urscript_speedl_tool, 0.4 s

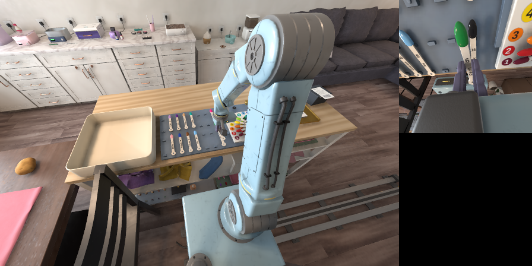R 95 533 449, 0 100 0, 95 0 30, 11. Camera 608, 0 78 62, 100 0 0

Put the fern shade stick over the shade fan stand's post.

speedl(in_tool([0.023, 0.209, -0.101, 0.00, 0.00, -0.60]), a=5)
rq_move(255)
